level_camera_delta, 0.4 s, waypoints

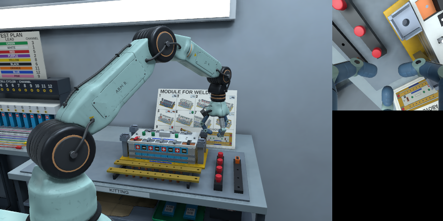R 202 392 946, -1 100 -1, -20 0 98, 34, tips 0 -25 132, 22 13 133, -22 13 132. Base. Camera 526, -1 28 96, 100 3 0

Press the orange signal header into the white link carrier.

R546533482500422500500t500500501i500500500m501500501
